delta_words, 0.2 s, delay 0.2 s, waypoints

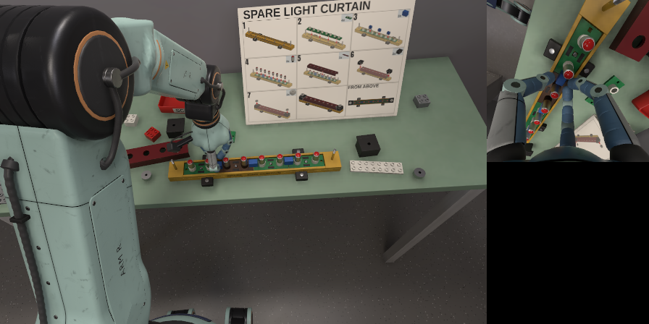R -116 671 435, 0 100 0, -3 0 100, 16, tips 0 -31 147, 7 4 147, -8 4 147. Base. Camera 722, -6 85 53, 100 7 0

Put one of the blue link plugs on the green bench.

R down 12 near 1 tipaway 0 close 1t500500500i499500500m501500500 B500499500
